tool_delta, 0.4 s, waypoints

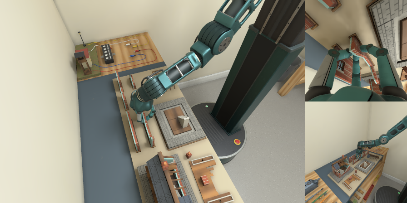R -70 659 399, -4 99 -14, 74 -6 -67, 5, tips 0 -7 149, 17 10 152, -5 3 151. Base. Camera 705, -3 80 60, 100 4 0

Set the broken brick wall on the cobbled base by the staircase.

R499499496500500500511t500517489i470483479m527484476 B500500500
